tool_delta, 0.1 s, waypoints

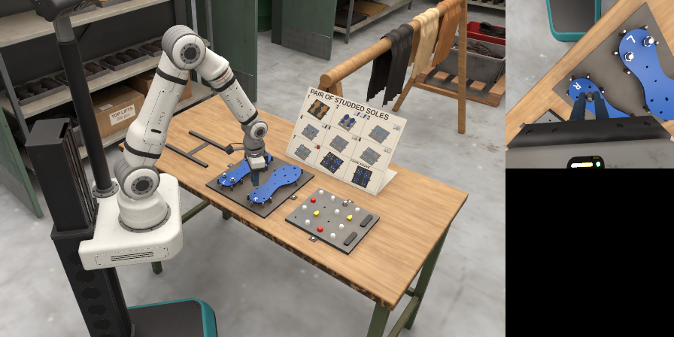R 8 943 1204, 1 100 0, -24 0 97, 15. Base. Camera 1022, 0 59 80, 100 0 0

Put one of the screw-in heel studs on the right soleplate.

R500500503500500501485 B500500500
